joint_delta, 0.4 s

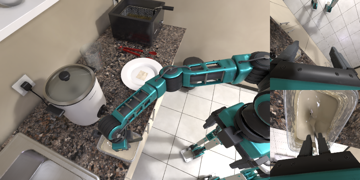R joints 80 25 -73 51 -99 100 41, 575 -220 62, -15 5 -99, -28 -96 0, 21. L joints 124 4 -87 86 -56 97 -95, 342 -61 313, 0 0 -100, 0 100 0, 94. Torso joints 244. Camera 565 -45 709, -16 -54 -83, -93 36 -6

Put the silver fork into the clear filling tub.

R556527518560531572541524
